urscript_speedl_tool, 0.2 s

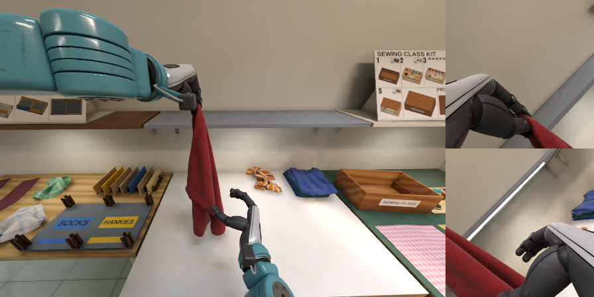R 7 325 304, -73 0 69, 69 0 73, 62, tips 15 8 124, 21 85 125, 4 85 125. L -68 77 373, 16 77 62, -18 64 -75, 0, tips 17 -43 125, 22 -53 126, 3 -46 125. Base. Head 0 28. Camera 1367, 0 46 89, 100 0 0

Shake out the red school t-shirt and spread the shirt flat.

speedl(in_tool([0.005, -0.023, -0.006, -0.18, 0.00, 0.00]), a=5) # right
rq_move(90) # right
set_thumb([0.000, 0.000, 0.000]) # right
set_index([0.000, 0.000, 0.000]) # right
set_middle([0.000, 0.000, 0.000]) # right
speedl(in_tool([-0.001, -0.017, 0.004, -0.01, -0.38, -0.41]), a=5) # left
rq_move(255) # left
set_thumb([0.000, 0.000, 0.000]) # left
set_index([0.000, 0.000, 0.000]) # left
set_middle([0.000, 0.000, 0.000]) # left
set_base([0.000, 0.000, 0.00])
set_head([0.00, 0.00])
